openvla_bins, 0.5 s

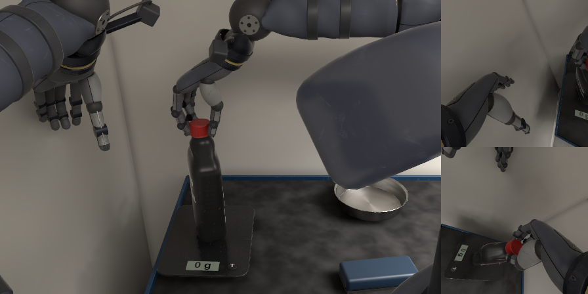R -38 -34 832, 8 88 46, -92 -11 37, 30, tips 16 24 124, 21 69 125, 4 71 126, -12 64 122, -27 83 110. L -202 -25 698, 7 89 46, 62 32 -72, 96, tips 15 12 123, 21 -106 124, 4 -106 125, -13 -107 122, -28 -104 102. Camera 1560, -7 -88 -46

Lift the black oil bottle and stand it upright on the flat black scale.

128 135 131 128 126 129 42 128 128 128 128 128 128 128 128 128 128 128 128 128 128 128 128 128 128 128 128 128 255 128 128 128 128 128 128 128 128 128 128 128 128 128 128 128
